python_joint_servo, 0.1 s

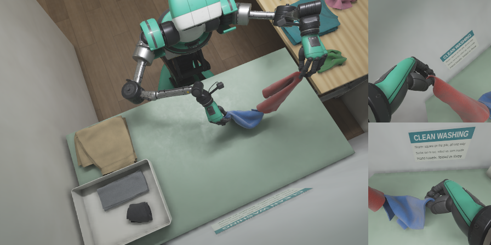R joints 96 42 -67 111 52 -68 98, 608 -14 171, 19 62 -76, 96 -26 3, 0, tips 18 45 123, 23 58 126, 4 52 124, -12 49 122, -27 51 109. L joints 123 50 -53 85 74 -80 19, 623 246 447, 45 -12 -88, -86 22 -47, 0, tips 17 -45 123, 25 -58 127, 4 -53 125, -13 -48 121, -28 -50 110. Torso joints 136. Base. Camera 845 -319 1206, -27 9 -96, 38 92 -2
right.servo_j([1.670, 0.732, -1.172, 1.946, 0.909, -1.180, 1.714])
right.gripper.move(0.000)
right.move_thumb(0.018, 0.045, 0.123)
right.move_index(0.023, 0.058, 0.126)
right.move_middle(0.004, 0.052, 0.124)
right.move_ring(-0.012, 0.049, 0.122)
right.move_little(-0.027, 0.051, 0.109)
left.servo_j([2.139, 0.873, -0.922, 1.485, 1.292, -1.388, 0.331])
left.gripper.move(0.000)
left.move_thumb(0.017, -0.045, 0.123)
left.move_index(0.025, -0.058, 0.127)
left.move_middle(0.004, -0.053, 0.125)
left.move_ring(-0.013, -0.048, 0.121)
left.move_little(-0.028, -0.050, 0.110)
torso.move(0.136)
base.move(0.000, 0.000, 0.000)

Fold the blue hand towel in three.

right.servo_j([1.722, 0.741, -1.153, 1.898, 1.072, -1.214, 1.524])
right.move_thumb(0.019, 0.072, 0.107)
right.move_index(0.020, 0.037, 0.117)
right.move_middle(0.004, 0.046, 0.121)
right.move_ring(-0.012, 0.050, 0.122)
right.move_little(-0.027, 0.052, 0.109)
left.servo_j([2.086, 0.908, -0.952, 1.515, 1.308, -1.389, 0.332])
left.move_thumb(0.019, -0.074, 0.106)
left.move_index(0.020, -0.035, 0.117)
left.move_middle(0.004, -0.044, 0.121)
left.move_ring(-0.013, -0.049, 0.121)
left.move_little(-0.028, -0.051, 0.110)
torso.move(0.138)
